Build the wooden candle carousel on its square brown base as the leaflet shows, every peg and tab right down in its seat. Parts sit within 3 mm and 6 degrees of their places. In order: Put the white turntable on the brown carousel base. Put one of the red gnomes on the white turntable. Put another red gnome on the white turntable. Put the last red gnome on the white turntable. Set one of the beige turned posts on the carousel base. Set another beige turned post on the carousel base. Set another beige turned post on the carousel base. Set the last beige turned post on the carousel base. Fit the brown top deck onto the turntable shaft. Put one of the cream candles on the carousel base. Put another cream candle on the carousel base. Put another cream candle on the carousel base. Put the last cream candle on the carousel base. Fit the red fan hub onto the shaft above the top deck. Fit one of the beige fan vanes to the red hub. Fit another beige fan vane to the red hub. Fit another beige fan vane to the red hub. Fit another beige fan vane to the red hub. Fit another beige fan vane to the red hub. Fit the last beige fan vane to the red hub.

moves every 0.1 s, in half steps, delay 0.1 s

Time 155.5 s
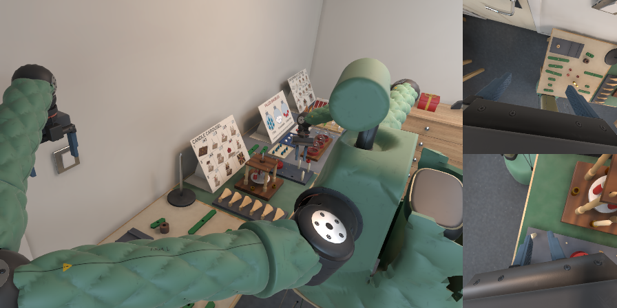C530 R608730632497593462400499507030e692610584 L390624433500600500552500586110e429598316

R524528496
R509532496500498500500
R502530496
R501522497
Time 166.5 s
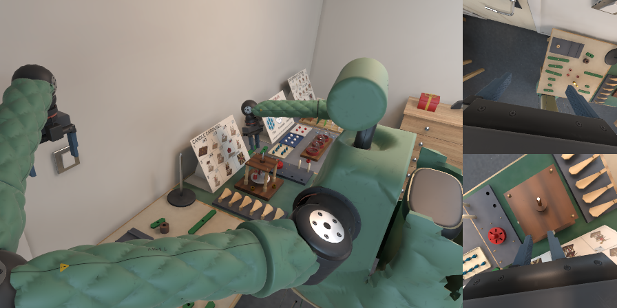C530 R550716635519596480428500430030e657640602 L390624433500600500552500586110e429598315

R611508540516500516500
R606512541516500516500
R606514541516500516500
R605516539515500514500
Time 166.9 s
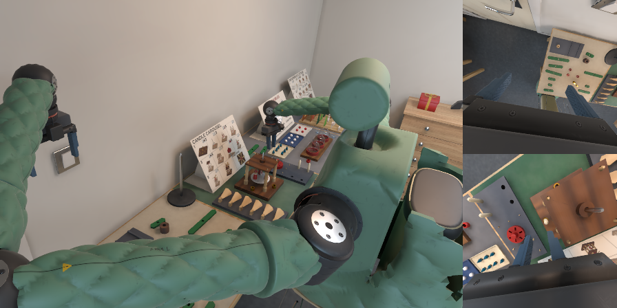C530 R569718643509599490428500430030e672629597 L391624433500600500552500586110e429598315

R608518540516500513500
R608522540516500513500
R607522538516500516500
R597524535515500514500e538466471
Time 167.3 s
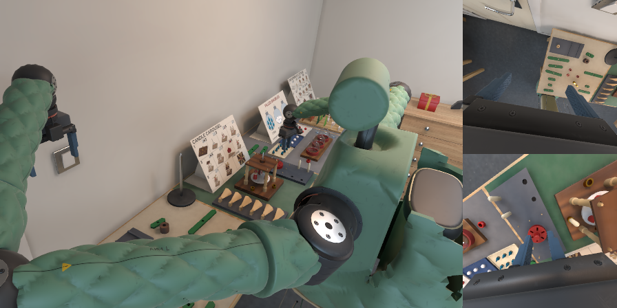C530 R594724652498600502428500430030e689612586 L390624433500600500552500586110e429598316

R587524530514500513500
R575524528512500511500
R565524523510500510500
R549524517507500507500
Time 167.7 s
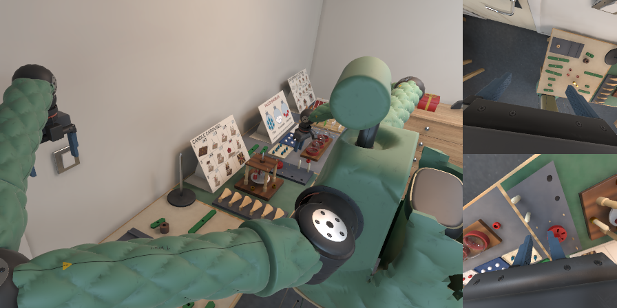C530 R609729658491599510428500430030e694607582 L390624433500600500552500586110e429597315

R537526511505500504500
R521532505
R510536500
R502532499
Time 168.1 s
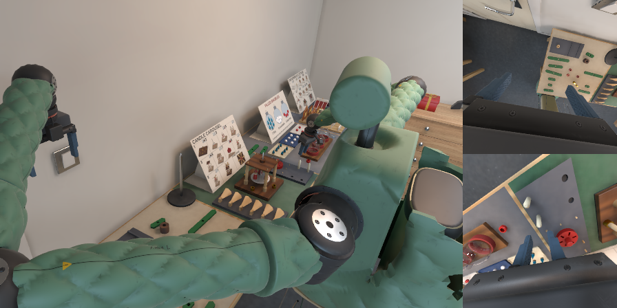C530 R615736661488599512428500430030e695606581 L390624433500600500552500586110e429597316

R502522499
R501510497
hold
hold
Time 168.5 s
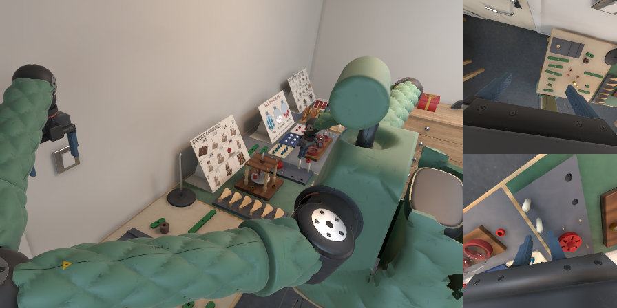C530 R615740661488599512428500430030e694609583 L390624433500600500552500586110e429597316

R502496496
hold
hold
hold
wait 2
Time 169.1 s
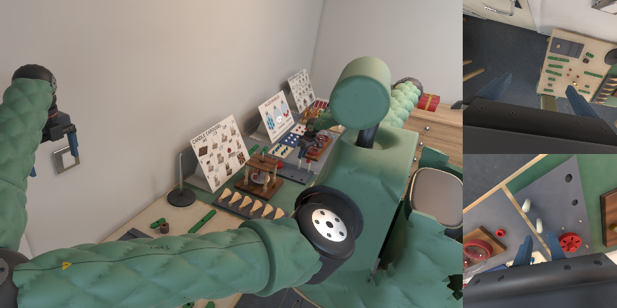C530 R615740661488599512428500430030e694609583 L390624433500600500552500586110e429597316

R499514498
R500534500
R501544497
R502536499
R501530497
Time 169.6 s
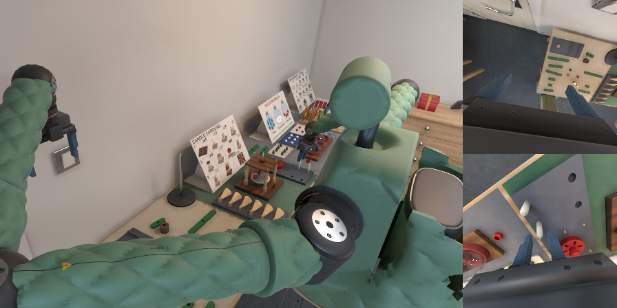C530 R615747661488599512428500430030e691611585 L390624433500600500552500586110e429597316

R501522497
R501510497
hold
hold
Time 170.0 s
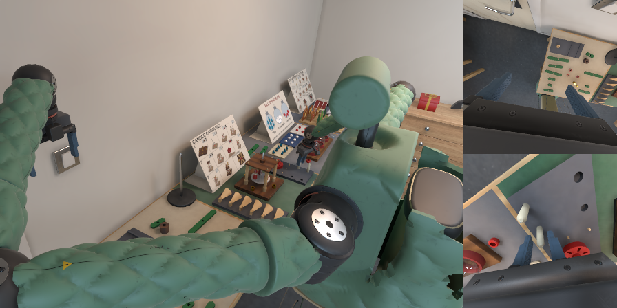C530 R615752661488599512428500430030e689614587 L390624433500600500552500586110e429597315

R501496497500500500470
hold
hold
hold
hold
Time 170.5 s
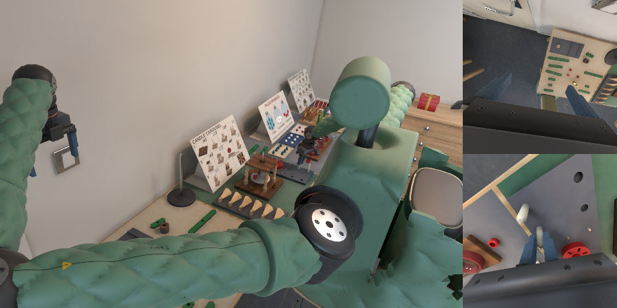C530 R615752661488599512428500430012e689614587 L390624433500600500552500586110e429597315

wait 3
R502488499
R502480499
R501474497
R501470497
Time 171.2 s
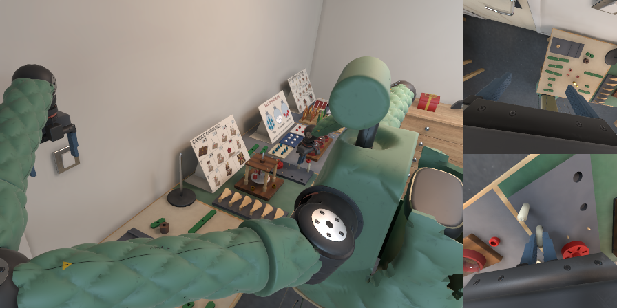C530 R615751661488599512428500430012e690613586 L390624433500600500552500586110e429597315

R501454497
R498436494e515488487
R483426473500496500500e522480480
R466424448500492500500e519480482
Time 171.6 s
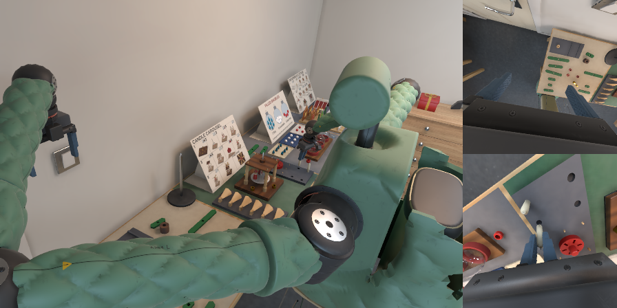C530 R615742661488599512428500430012e693609584 L390624433500600500552500586110e429597315

R453424433500490500500
R446424425500490500500
R443426421500490500500
R441430419498490501500
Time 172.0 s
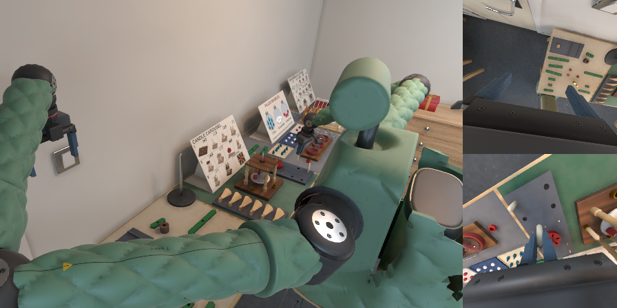C530 R605725647487598512434501425012e699601577 L390624433500600500552500586110e429598316

R441430419498490501500
R441432419498490501500e504496495
R441436419498488501500e503504498
R443440418498490501500e501510502
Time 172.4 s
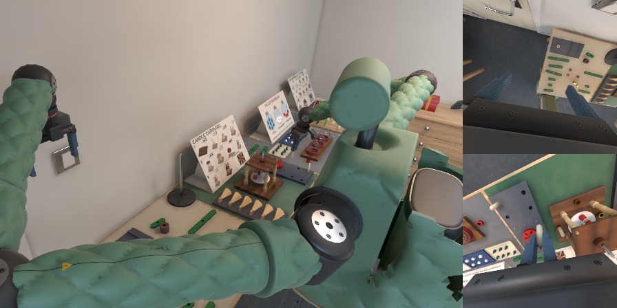C530 R594713632487598511438500421012e701598575 L390624433500600500552500586110e429598316

R447448423500490500500
R451458429500492500500
R455470439500492500500
R464480447498492501500
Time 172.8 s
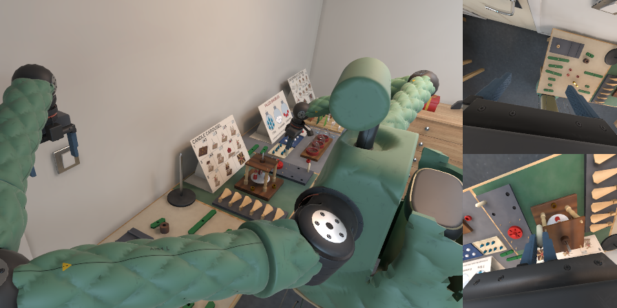C530 R583703617486598510444500417012e701598574 L390624433500600500552500586110e429598316

R469492456498494501500
R475502461500494500500
R482514474
R489526481
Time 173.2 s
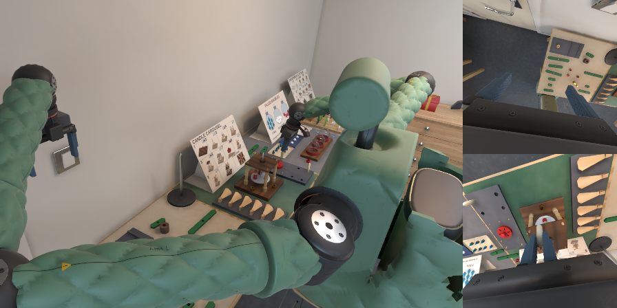C530 R576702608485598509448500415012e699600577 L390624433500600500552500586110e429598316

R495538489
R499542496
R501534497
R501524497
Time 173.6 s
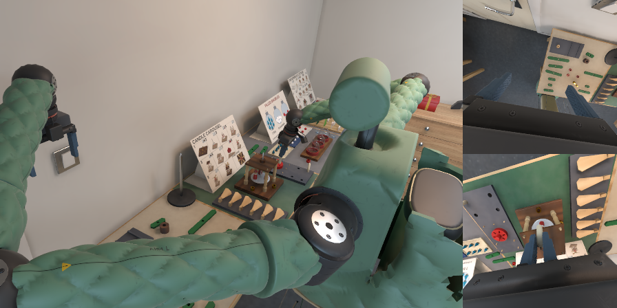C530 R574709606485599509449500414012e696603580 L390624433500600500552500586110e429598316

R501510497
hold
hold
hold
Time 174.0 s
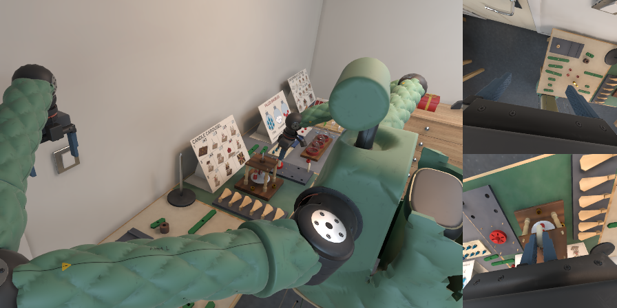C530 R574713606485598509449500414012e695604581 L390624433500600500552500586110e429598316

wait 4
R497518499
R494538502
R492548503
R492544503
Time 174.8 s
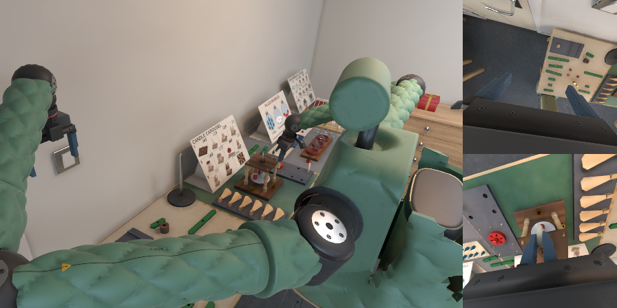C530 R574717606485599509449500414012e694606582 L390624433500600500552500586110e429598316

R494536499
R496530498
R499528498
R501528497
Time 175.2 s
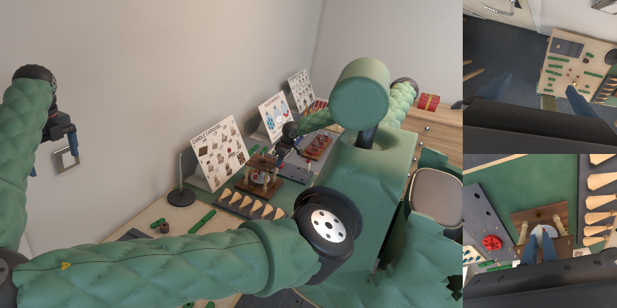C530 R572725607485599509449500414012e690610585 L390624433500600500552500586110e429598316

R501530497
R501530497
R502530499
R502528499
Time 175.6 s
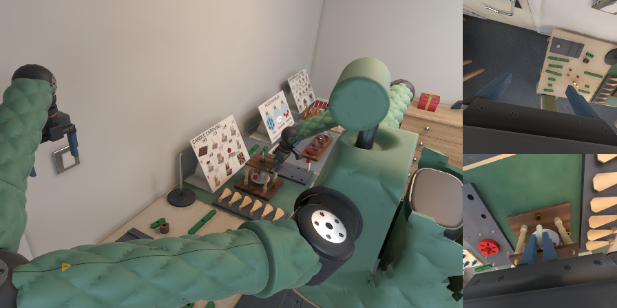C530 R572732607485599509449500414012e688613587 L390624433500600500552500586110e429598316

R501528497
R499528496
R501526497
R501524497
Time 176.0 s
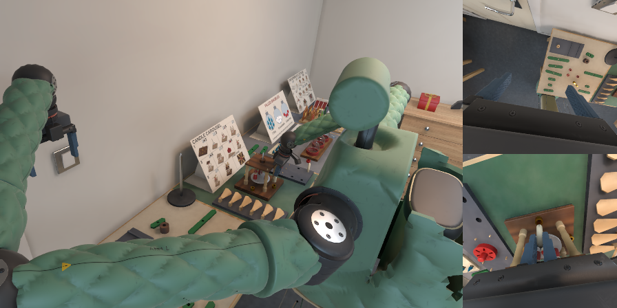C530 R572739607485599509449500414012e686616589 L390624433500600500552500586110e429598316

R501518497
R501516497
R502512499
R502512499
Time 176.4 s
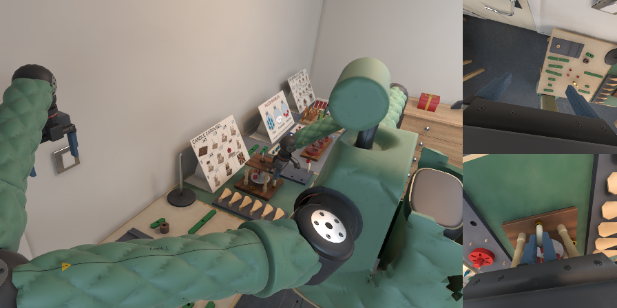C530 R572744607485598509449500414012e684619590 L390624433500600500552500586110e429598316

R501514497
R501514497
R501510497
hold
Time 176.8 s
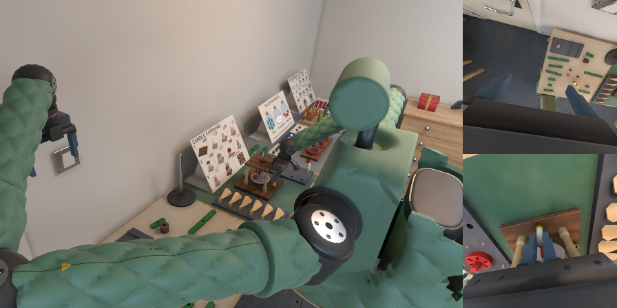C530 R572748607485598509449500414012e683620591 L390624433500600500552500586110e429598316

hold
R501500497500500500510
hold
hold
hold
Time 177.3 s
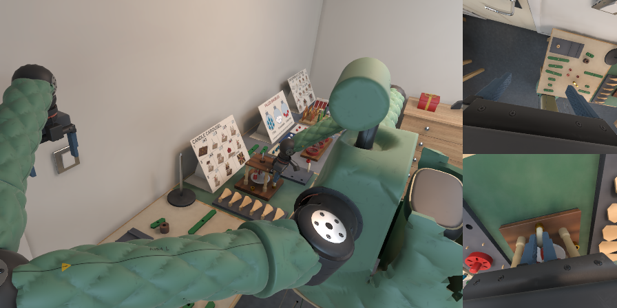C530 R572748607485598509449500414013e683620591 L390624433500600500552500586110e429598316

hold
hold
hold
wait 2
R502478499
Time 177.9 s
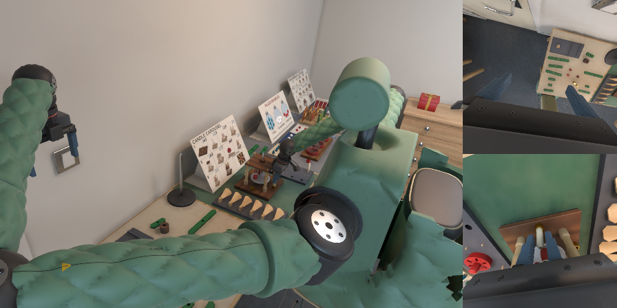C530 R572748607485598509449500414022e683620591 L390624433500600500552500586110e429598316

R502458499
R501442497
R499438496e513486491
R501426497e520484486
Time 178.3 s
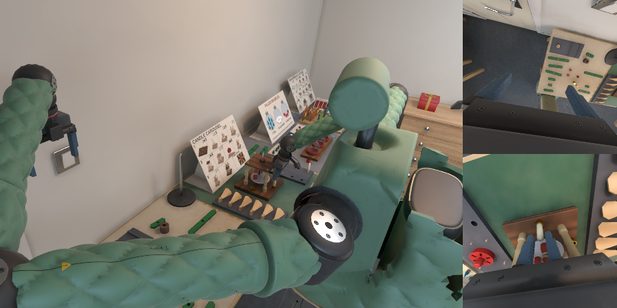C530 R572740607485598509449500414022e686615589 L390624433500600500552500586110e429598316

R501416497
R502410499
R504418499499500498508
R513436508498494497500
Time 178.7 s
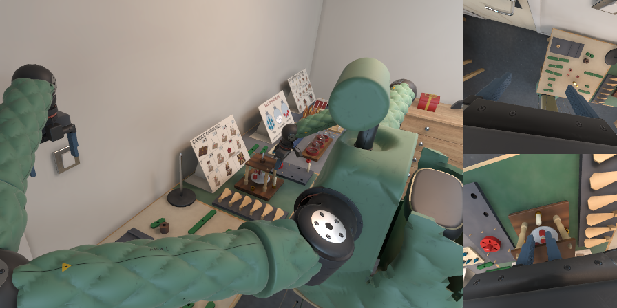C530 R572726607485598509449500414022e690611585 L390624433500600500552500586110e429598316

R528458519495488493500
R544480533494480487500
R558496545493474483500
R568506553492470481500
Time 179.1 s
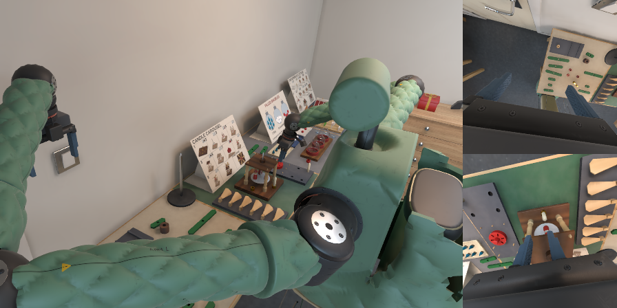C530 R577717611490599505456500410030e694606582 L390624433500600500552500586110e429598316

R574510558492468478500
R577514559494470477500e491514508
R578518560497470478500e488518511
R578520563498470480500e491518511
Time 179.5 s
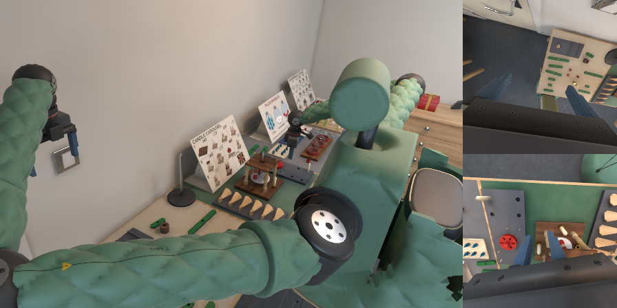C530 R594720625505600499479500402030e694605582 L390624433500600500552500586110e429598316

R582524565498468477500e486516515
R577524566500468478500
R578526563501468477500
R570522559502472479500
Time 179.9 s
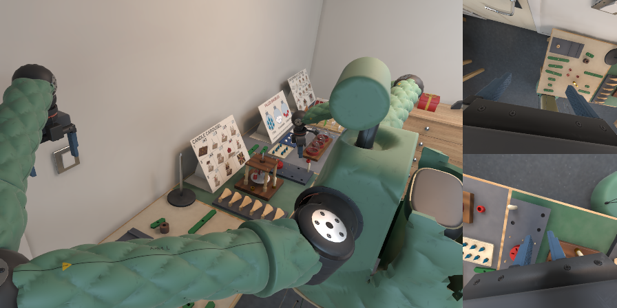C530 R610725639521598500502499400030e692606583 L390624433500600500552500586110e429598316

R562522552504476481500
R552520544504478485500
R545518537504480485500
R535516529505486489500
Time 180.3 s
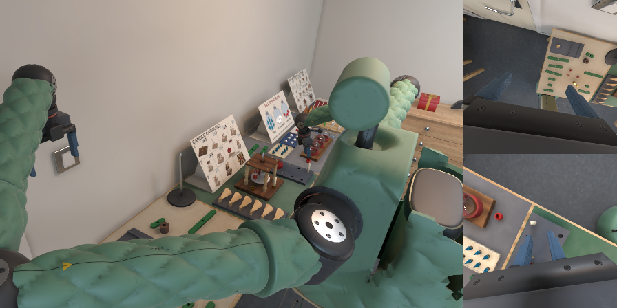C530 R622730649531595505517500401030e691607585 L390624433500600500552500586110e429598316

R528518522503490493500
R518524512
R507530503502498499500
R500528500
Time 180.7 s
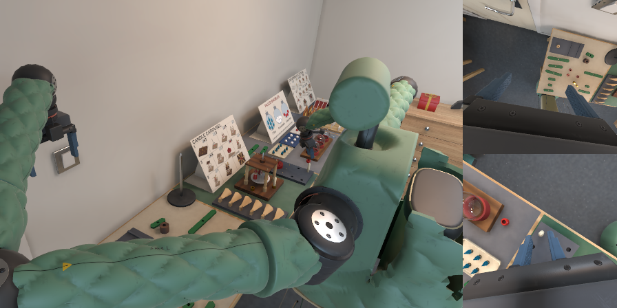C530 R627735654536593509525500403030e689609586 L390624433500600500552500586110e429598316

R498520497
R499508496
R502500496
hold
